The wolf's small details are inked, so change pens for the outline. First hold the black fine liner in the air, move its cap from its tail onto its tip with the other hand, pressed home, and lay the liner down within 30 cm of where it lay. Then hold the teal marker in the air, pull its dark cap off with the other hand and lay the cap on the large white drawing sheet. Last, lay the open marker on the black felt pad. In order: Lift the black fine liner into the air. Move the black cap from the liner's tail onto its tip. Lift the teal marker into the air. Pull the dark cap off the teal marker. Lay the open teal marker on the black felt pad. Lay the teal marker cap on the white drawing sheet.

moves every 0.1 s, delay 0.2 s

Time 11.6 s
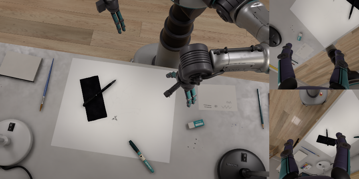C571 R483654364500600500558500419083t500450596i508549597m492549597e491597417 L531652305500600500442500581083t500550596i508451597m492451597e585614316

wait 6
R500500500 L500500500
hold
hold
hold
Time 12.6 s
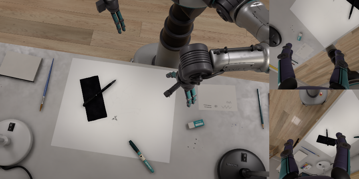C571 R483654364500600500558500419083t500450596i508549597m492549597e491597417 L531652305500600500442500581083t500550596i508451597m492451597e585614316

R500501501 L500501501
R500507500e500507500 L500507500e500507500
R500515500e500516500 L500515500e500516500
R500521500e500521500 L500521500e500522500
R500525501e500522499 L500525500e501523499
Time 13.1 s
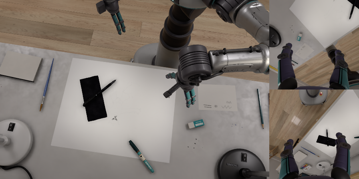C571 R483658364500600500558500419083t500450596i508549597m492549597e491600417 L531655305500600500442500581083t500550596i508451597m492451597e585617316

R500525501e499522499 L500525501e501522500
R500522500e500522500 L500522501e500521500
R500521500e500522500 L500521500e500521500
R500521500e500521500 L500520500e500521500
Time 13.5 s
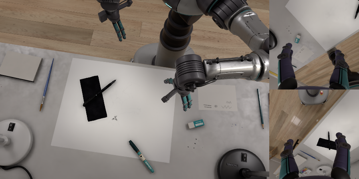C571 R483668364501600500558500419083t500450596i508549597m492549597e491609417 L531666305500600500442500581083t500550596i508451597m492451597e586627316

R500519500e500520500 L500519500e500521500
R500519500e500520500 L500519500e500520500
R501520500e500520500 L501520500e500520500
R501520500e500520500 L500520500e500520500
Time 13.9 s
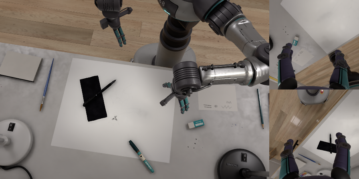C571 R483677364500600500558500419083t500450596i508549597m492549597e491618417 L531675305500600500442500581083t500550596i508451597m492451597e585636316

R500517500e501519501 L500517500e500519501
R500510500e501516502 L500510501e499515501
hold
R500500501
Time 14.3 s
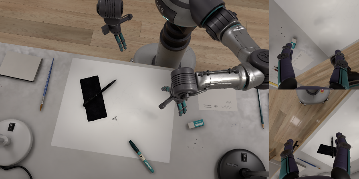C571 R483684364500600500558500419083t500450596i508549597m492549597e491626417 L531682305500600500442500581083t500550596i508451597m492451597e585644316

hold
hold
hold
R489500503491502497500t500503500i500497500m500497500 L479507507500499500500t500497500i500503500m500503500
R477500506483505493500t500506500i500494500m500494500 L458513514500498500500t500494500i500506500m500506500
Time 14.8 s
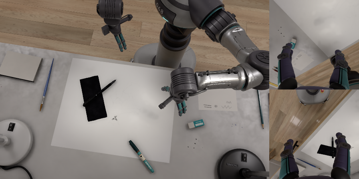C571 R483684364500600500558500419083t500450596i508549597m492549597e491627417 L531682305500600500442500581083t500550596i508451597m492451597e585644316

R471501508480506491500t500509500i500491500m500491500 L448515519500498500500t500491498i500509498m500509498
R472501508480506491500t500510500i500490500m500490500 L449515519500497500500t500489494i500510494m500510494
R473501507480505491500t500510500i500489500m500489500 L450515518500497500500t500490492i500511491m500511491e449501508
R472501508480505490500t500508500i500489500m500489500 L449515518500498501500t500491491i500511490m500511490e450506510
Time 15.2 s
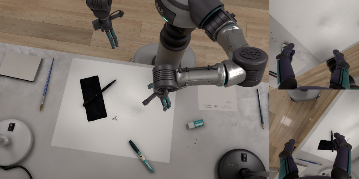C571 R474684366509597476552475418073t500457596i508542597m492542597e481629430 L514687311501600500439500580073t500543596i508459596m492459596e567639319

R473501507480505489500t500506500i500489500m500489500 L449515518500498501500t500491492i500510492m500510492e450510514
R473500507480505489500t500505500i500489500m500489500 L449514518500497500500t500491495i500510495m500510495e449514519
R473500506480505489500t500506500i500491500m500491500 L449514518500497500500t500491497i500511498m500511498
R473501506481505489500t500507500i500495500m500495500 L451516517t500491499i500510499m500510499
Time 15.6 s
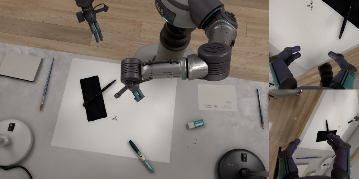C571 R464685369519585451541448425054t500466596i508531597m492531597e473635441 L495692318500600500437500578050t500532587i508471587m492471587e550642322

R473501507481504488500t500508500i500496500m500496500 L459524514500498501500t500491500i500505500m500505500
R475501506482503489500t500499500 L470530511t500495500i500504500m500504500
R485501504489502493500t500509498i500490498m500490498 L484521505t500499500
R495500502496501498500t500502499i500499499m500499499 L495507501t500500499
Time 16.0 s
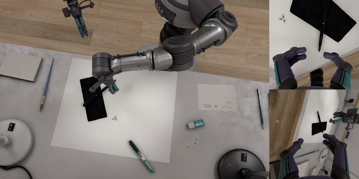C571 R451685371528561426523420444037t500474597i508522597m492522597e464652452 L474702326500600500434500575027t500520584i508482585m492482585e527655335

R500499500t500504499i500498499m500498499 Lt500498500
Rt500501500i500504500m500504500 L500500500499499500500t500499499i500502499m500502499
L500500500t500495498i500506498m500506498
L501499500500500500500t500499500i500501500m500501500
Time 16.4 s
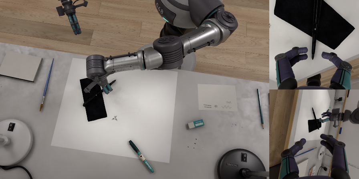C571 R448685372530554421519416449030t500477596i508518596m492518596e464654453 L471706327500600500434500575024t500519584i508483585m492483585e526657336

Li500499501m500499501
L500502499i500497501m500497501
L500515499
L501527499
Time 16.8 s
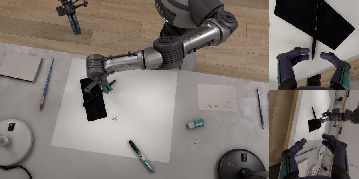C571 R448685372529555422519416449031t500478596i508521596m492521596e464654453 L471706327500600500433500575020t500517584i508485584m492485584e525657336

L501526499
L500519499
L500510500
hold
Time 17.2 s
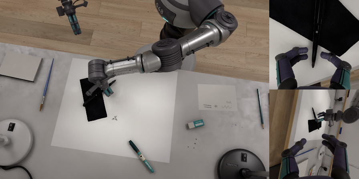C571 R448685372530555422519416449031t500478596i508521596m492521596e464654453 L471715326500600500433500575022t500517584i508484585m492484585e525662336

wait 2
L500500500
Lt500497500i500502500m500502500
Lt500494500i500505500m500505500
L501499500
Li500505500m500505500
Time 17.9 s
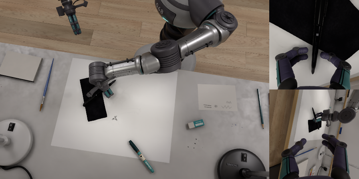C571 R448685372529555422519416449031t500478596i508521596m492521596e464654453 L471717326500600500433500575019t500515584i508485585m492485585e525662336

L500499500t500498500i500505500m500505500
Lt500498500i500505500m500505500
Lt500497500i500505500m500505500
Lt500501500i500505500m500505500
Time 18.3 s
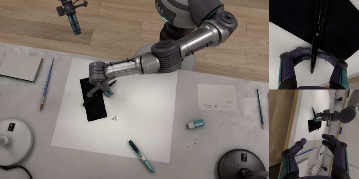C571 R448685372530555422519416449031t500478596i508521596m492521596e464654453 L471717326500600500433500575010t500511584i508490585m492490585e525662335

Lt500499499i500501499m500501499
Lt500495496i500503497m500503497
Lt500491494i500505496m500505496
Lt500491494i500506496m500506496
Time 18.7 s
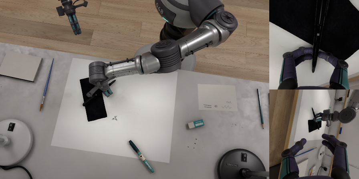C571 R448685372530555422519416449031t500478596i508521596m492521596e464654453 L471717326500600500433500575008t500512584i508493585m492493585e525662336

Lt500491495i500507496m500507496
Lt500492496
hold
hold
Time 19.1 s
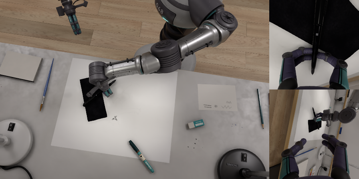C571 R448685372529555422519416449031t500478596i508521596m492521596e464654453 L471717326500600500433500575005t500509583i508493584m492493584e525662336

R508502481 L501487500
R517503461 L502475500501501501500
R521504453 L508471501508506503500e515485486
R520504454 L516473503516511506500
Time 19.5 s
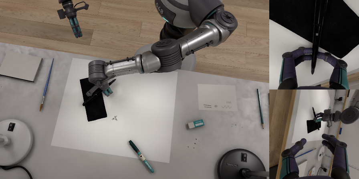C571 R452685364530555422519416449031t500478596i508521596m492521596e463653446 L471712326500600500434499575005t500509583i508493584m492493584e526659335

R520504453 L522477504521515511500
R520505453 L525482505523517514500
R520507454 L526485506524517516500
R518509459 L525486506523515516500
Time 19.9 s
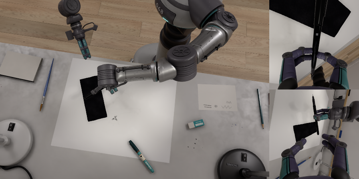C571 R460687344530555422519416449031t500478596i508521596m492521596e465653429 L480702328489595529452469582005t500509583i508493584m492493584e539654323

R511507475 L516491503514510510500
R504502491
L500500501
hold
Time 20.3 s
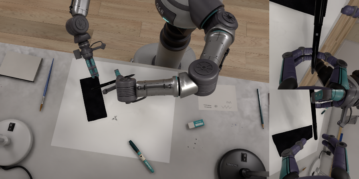C571 R465690332530555422519416449031t500478596i508521596m492521596e468656418 L486698330481584551471446579005t500509583i508493584m492493584e549657316

R500501499t500501501i500499501m500499501
R502505492t500504501i500496501m500496501
R505509484t500505500
R507512480t500501500i500499500m500499500
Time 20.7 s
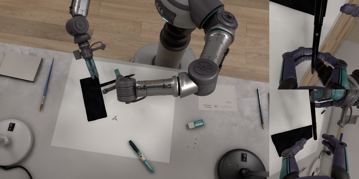C571 R465691332529555422519416449031t500479596i508521597m492521597e469656418 L486698330481584551471446579005t500509583i508493584m492493584e549657316

R507511480499501500500t500511497i500492498m500492498
R504506488t500501500i500498500m500498500
R501502496t500507498i500494499m500494499
Rt500497501i500501501m500501501
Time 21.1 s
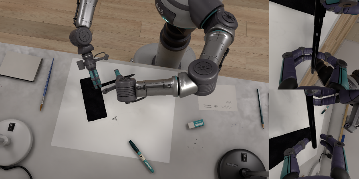C571 R468695324529554421519416449019t500485595i508516596m492516596e472661410 L486698330481584551471446579005t500509583i508493584m492493584e549657316

Ri500501500m500501500
Rt500499501i500499500m500499500
R500500500t500504500i500495500m500495500
Ri500495500m500495500
Rt500505500i500495500m500495500
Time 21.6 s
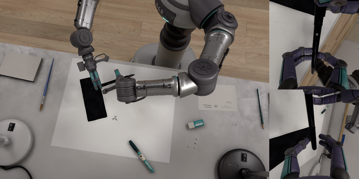C571 R468695323529554421519416449018t500485596i508514597m492514597e472662409 L486698330481584551471446579005t500509583i508493584m492493584e549657316

Rt500504500i500495500m500495500
Rt500504500i500495500m500495500
Rt500501500i500499500m500499500
Rt500509496i500494497m500494497
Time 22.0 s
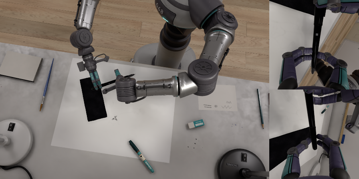C571 R468695323529554421519416449009t500489596i508509597m492509597e472662409 L486698330481584551471446579005t500509583i508493584m492493584e549657316

Rt500516491i500488494m500488494
R500500500t500523485i500483490m500483490 Lt500491495i500509494m500509495
R499500500t500526481i500479488m500479488 L501500501t500487491i500513491m500513492
R497500499i500479487m500479487 L502500501t500486490m500513491
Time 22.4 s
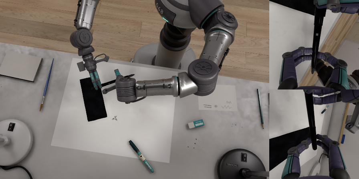C571 R467696323529554421519416449006t500491595i508508596m492508596e472662409 L486698330481584551471446579005t500509583i508493584m492493584e549657316

R495500498i500478487m500478487 L504500501i500513491m500513491
R493499498 L505500502i500513491
R491499497 L505499502t500486490
R490500496 L505499502
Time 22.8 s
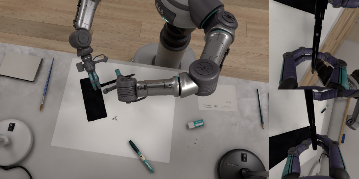C571 R466696323529554421519416449005t500492595i508508596m492508596e473662408 L487698330481584551471446579004t500509583i508494584m492494584e550657316

R493500498 L503500501
hold
hold
hold
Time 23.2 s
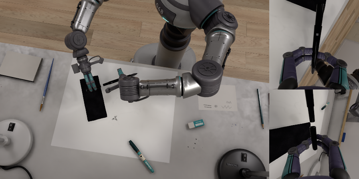C571 R463696322529554421519416449005t500492595i508508596m492508596e475665405 L489699331481584551471446579004t500509583i508494584m492494584e552656315

Rt500524484i500479488m500479488 L500499500496518511500
Rt500521486i500481490m500481490 L500499500492537522500t500488492i500511493m500511493e501510497
Rt500520488i500483491m500483491 L499500500490544527500t500489493i500510494m500510494
Rt500519490i500484492m500484492 L499500500490544527500t500490494
Rt500518490m500485492 L500499501490545527500i500509494m500509494
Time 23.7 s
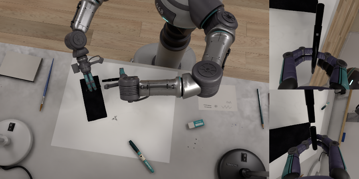C571 R463696322529554421519416449005t500492595i508508596m492508596e475665405 L488698331481584551510450586004t500509583i508493584m492494584e552659314

R501500500t500517491i500485493m500485493 L500499501490545527500t500491495i500509495m500509495
R502500500i500486493m500486493 L500499500490545527500e499510498
R502499501t500517491 L499499500490545527500
R502499501 L500500501490545527500
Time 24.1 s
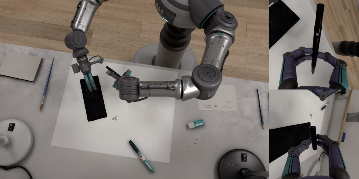C571 R463696322529554421519416449006t500491595i508508596m492508596e475665405 L488698331481584551570475567005t500510584i508493584m492494584e552661314

R503499502t500516491 L500500502490545527500m500508495
L500499501490545527500
R503500501 L500499501490545527500i500508495e500507500
R503500501 L501499501490545528500
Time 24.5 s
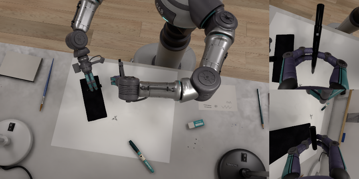C571 R464695322529554421519416449006t500491595i508508596m492508596e474664406 L488698331481584551598521501005t500510584i508493584m492493584e551664313

R503499502500501500500 L501499501490545528500
Rt500516492i500487494m500487494 L501499501489545527500e500507499
R502499501 L501500500490542525500
R502500501 L500500500494526516500
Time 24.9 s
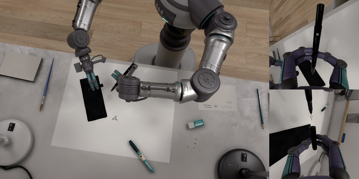C571 R465695323528554421519416449006t500491595i508508596m492508596e473663407 L488698332481584551569549446005t500510584i508493584m492493584e552667313

L500500500498510506500
hold
hold
R501501500501500499500t500519489i500484492m500485492 Lt500489493i500510494m500510494
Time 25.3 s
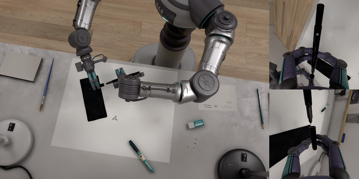C571 R466695323528554421518416449006t500491596i508508596m492508596e473662408 L488698332481584551529554421005t500510584i508493584m492493584e551668313

R503503501501499498500t500526481i500478487m500479487 Lt500485488i500513490m500513490
R507502502t500527480i500478486m500478486 Li500514490m500514490
R510500503i500477486 Lt500484487
R511500504m500477486 Lt500484488
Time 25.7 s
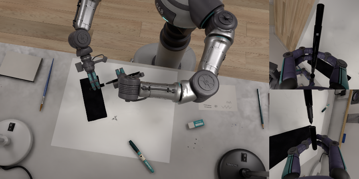C571 R467696323530554421517416449005t500491595i508508596m492508596e473662408 L488698331482584551529554421004t500509584i508494584m492494584e551668313

R512500505
R512499505
R512500505
R510500504
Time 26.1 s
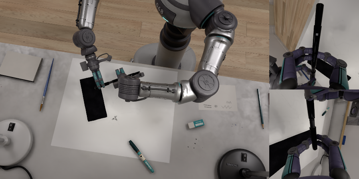C571 R471696325530554421517416449005t500492595i508508596m492508596e471659411 L488698331482584551529554421004t500509583i508494584m492494584e551668313

R509500504
R509500503
R509500502
R509500502
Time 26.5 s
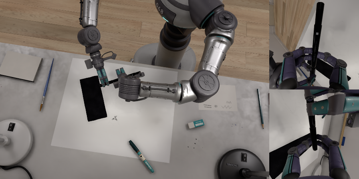C571 R474696326529554421517416449005t500492595i508508596m492508596e471658413 L489698332482584551529554421004t500509583i508494584m492494584e552668313

hold
R508500501
hold
hold
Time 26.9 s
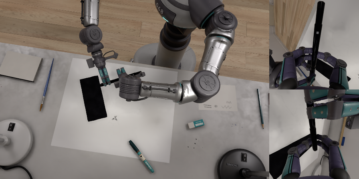C571 R475696327528554421517416449005t500492595i508508596m492508596e471657413 L489698332482584551529554421004t500509583i508493584m492493584e552668313

hold
R502501499
R497501498
R495501497
R495500497
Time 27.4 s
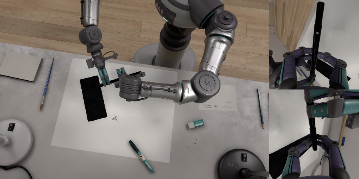C571 R474696326529554421517416449005t500492595i508508596m492508596e471658412 L489698332481584551529554421004t500509583i508493584m492494584e552668313

hold
R498500500
hold
hold
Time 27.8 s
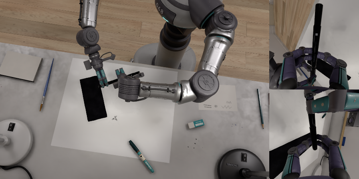C571 R473696325530554422517416449005t500492595i508508596m492508596e471659411 L488698331481584551529554421004t500509583i508493584m492494584e551668313

Rt500521486i500482491m500483491 Lt500486488i500513491m500513491
Rt500508497i500493498m500494498 Lt500488490i500511493m500511493
Rt500499500i500501500m500501500 Lt500489492i500510494m500510494
Lt500490493i500509495m500509495
R499499500t500499500 Lt500491494i500508496m500508496
Ri500500499m500500499
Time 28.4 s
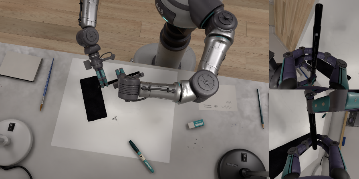C571 R473696325530554422517416449007t500491595i508509597m492509597e471659412 L488698331482584551529554421004t500509583i508493584m492494584e551668313

Rt500498500i500503500m500502500 Lt500492495m500507496
Rt500497500i500503500m500503500
Rt500497499 Li500507496
Rt500499500i500502500m500502500
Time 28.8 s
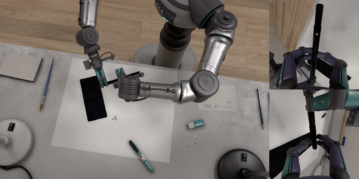C571 R473696325530554421517416449011t500489596i508511596m492510596e471659412 L488698332482584551529554421005t500509584i508493585m492493585e551668313

Rt500499500m500502500 Lt500493496
hold
Ri500501500
hold
